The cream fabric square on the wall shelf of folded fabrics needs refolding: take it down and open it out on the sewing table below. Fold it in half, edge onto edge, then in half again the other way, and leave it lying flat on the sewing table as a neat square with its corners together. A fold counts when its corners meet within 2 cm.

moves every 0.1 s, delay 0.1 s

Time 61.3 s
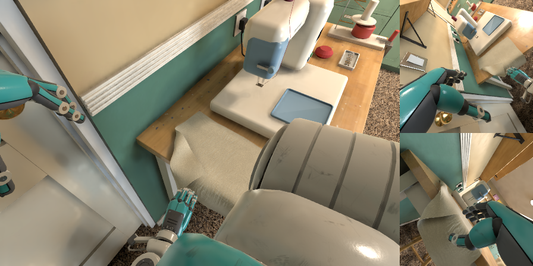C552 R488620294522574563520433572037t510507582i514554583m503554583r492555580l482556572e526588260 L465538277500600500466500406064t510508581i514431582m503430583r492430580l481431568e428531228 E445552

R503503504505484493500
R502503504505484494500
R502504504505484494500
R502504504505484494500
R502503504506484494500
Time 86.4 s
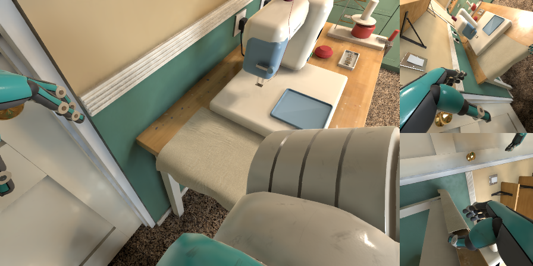C552 R527627282467559574440426531041t510505582i514557583m503557583r491557580l482559572e557573270 L464538277500600500466500406064t510508581i514431582m503430583r492430580l481431568e427531228 E445552

R496502507501498498500
R494500506
R494499505
R493498503
R492497502
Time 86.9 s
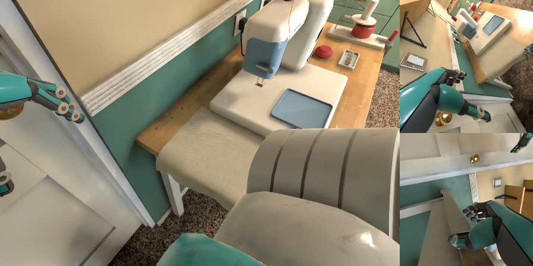C552 R524629286466559573436429527041t510505582i514557583m503557583r491557580l482559572e556573272 L464538277500600500466500406064t510508581i514431582m503430583r492430580l481431568e427531228 E445552

R493496500
R494495498
R495494496
R496494495
R498495496
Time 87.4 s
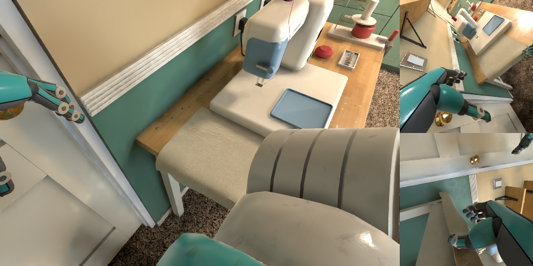C552 R521626286466559573436429527041t510505582i514557583m503557583r491557580l482559572e557572274 L464538277500600500466500406064t510508581i514431582m503430583r492430580l481431568e427531228 E445552

hold
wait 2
R501500500t500505500i500497500m500495500r500495500l500495500
R501499501
R501498502m500495500r500495500l500496500
Rt500504500i500496500m500494500r500495500l500496500
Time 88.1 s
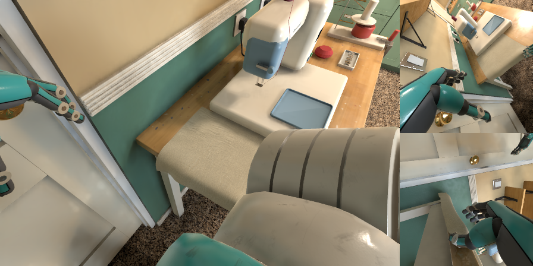C552 R521625286466559573436429527035t510509582i514555583m503553583r491553580l482554572e557572275 L464538277500600500466500406064t510508581i514431582m503430583r492430580l481431568e427531228 E445552

R501499501t500504500i500496500m500494500r500495500l500495500
R501499501t500504500i500495500m500494500r500495500
Rt500504500i500493500m500494500r500495500l500496500
R500499500t500505500i500493500m500494500r500495500l500495500
Rt500505500i500493500m500494500r500495500l500495500
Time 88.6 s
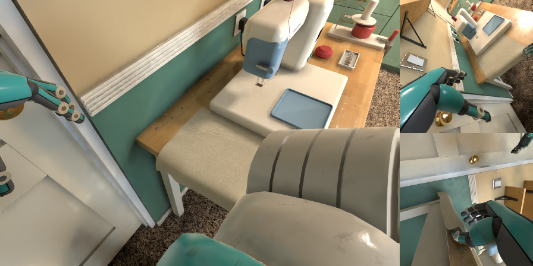C552 R521625287466559573436429527022t510514582i514548583m503544583r491546580l482548572e557571275 L464538277500600500466500406064t510508581i514431582m503430583r492430580l481431568e427531228 E445552

Rt500505500i500493500m500494500r500494500l500495500
Rt500505500i500493500m500494500r500494500l500495500
Rt500505499i500493499m500494499r500494500l500495500
Rt500506500i500492499m500494500r500494500l500494500
Rt500505500i500494499m500494500r500494500l500494500
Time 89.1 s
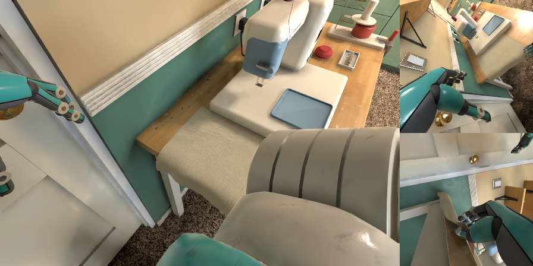C552 R521625287466559573436429527005t510521582i514537583m503535583r491537581l482540572e558571276 L464538277500600500466500406064t510508581i514431582m503430583r492430580l481431568e427531228 E445552

Rt500505500i499495499m500493499r500494500l500494500
Rt500507499i499495498m500498498r501494499l501494500
Rt501509499r501495499
Rt502509498m501492497
Rt502509497
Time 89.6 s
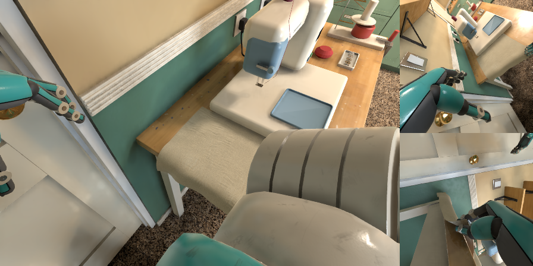C552 R521625287466559573436428527000t509523583i514532582m502536585r491531581l481532573e558571276 L464538277500600500466500406064t510508581i514431582m503430583r492430580l481431568e428531228 E445552

hold
hold
hold
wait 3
Re505498490
Re509496481
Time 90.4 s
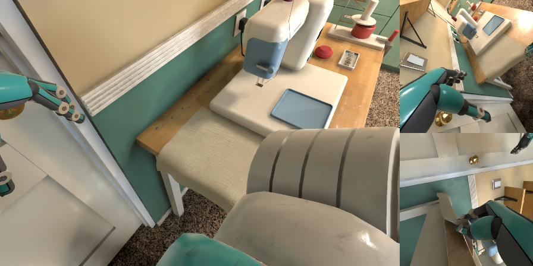C552 R521625287466559573436428527000t509524583i514532582m501535586r491530581l482530572e558571276 L464538277500600500466500406064t510508581i514431582m503430583r492430580l481431568e428531228 E445552

Re508495478
Re506496478
R501501499e504497476
Re503497475
Re501498475
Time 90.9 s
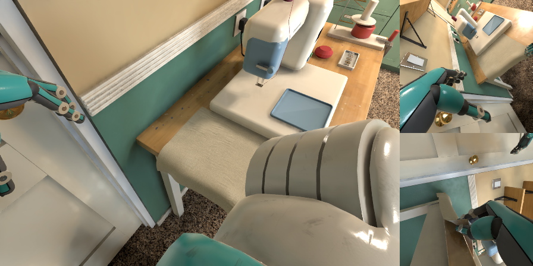C552 R521625287466558574436428527000t509524583i514532582m501535586r491530581l482530572e561569265 L464538277500600500466500406064t510508581i514431582m503430583r492430580l481431568e428531228 E445552

Re498499475
Re496499475
R501500499498501501500e496499478
R501496500495506503500
R501492500491512505500
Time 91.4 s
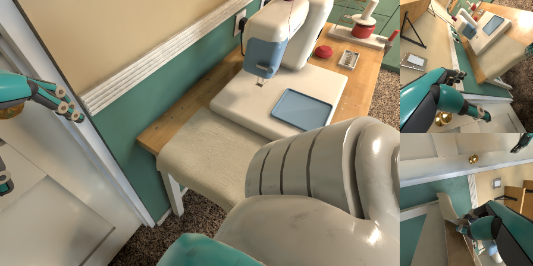C552 R521624287466559573437428529000t509524583i514532582m501535585r491530581l482530572e561568252 L464538277500600500466500406064t510508581i514431582m503430583r492430580l481431568e428531228 E445552

R501490501489514506500
R501490500489514507500i499495498
R500490500489514507500
R500491501489514507500
R501491502489514507500
